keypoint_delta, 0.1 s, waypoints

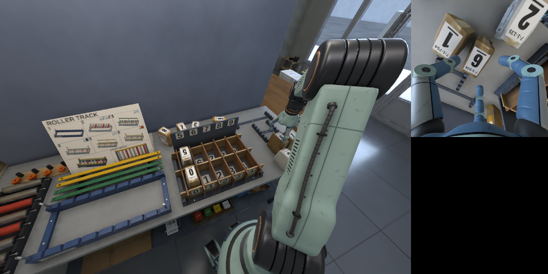R 408 533 514, 9 100 3, -94 9 -34, 79, tips 0 -48 147, 41 24 146, -41 24 146. Base. Head -30 47. Camera 1528, 0 74 68, 100 0 0

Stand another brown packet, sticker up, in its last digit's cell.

R501520498505500501497501498t500500500i500500500m500500500 B500501500 E500500
